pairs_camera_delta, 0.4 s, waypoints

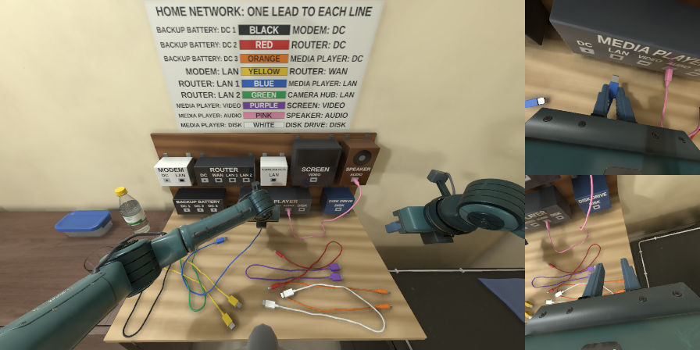R 343 134 462, 0 43 90, 100 0 0, 30. L -2 166 682, 1 42 91, 100 1 -2, 14. Base. Head 0 34. Camera 588, 0 -83 -56

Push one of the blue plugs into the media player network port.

R: position x=-1 y=+0 z=+0 | L: position x=+1 y=-5 z=+20 rotation rx=+0.0 ry=-1.4 rz=-0.9 grip=-14 | base forward=+0 left=+0 turn_left=+0.0
